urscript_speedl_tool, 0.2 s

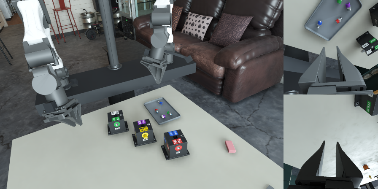R -261 419 484, 19 94 -27, 97 -23 -9, 24. L 43 394 693, -33 93 -15, -29 -25 -92, 24. Camera 522, -5 55 83, 100 8 0

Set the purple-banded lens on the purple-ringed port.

speedl(in_tool([0.022, -0.089, -0.029, 0.28, -0.13, 0.08]), a=5) # right
rq_move(174) # right
speedl(in_tool([0.087, 0.130, 0.108, 0.09, -0.45, -0.69]), a=5) # left
rq_move(174) # left
